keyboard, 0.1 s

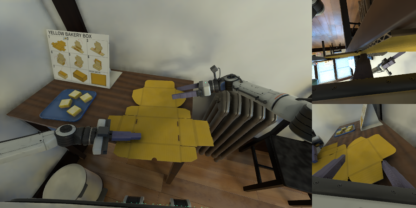R 116 437 471, -90 40 18, 34 38 86, 120. L -79 471 228, 93 34 15, -15 -1 99, 0. Base. Head 3 49. Camera 1269, 0 75 66, 100 0 0

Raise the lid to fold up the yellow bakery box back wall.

R> d1 r10 s3 k2 j4
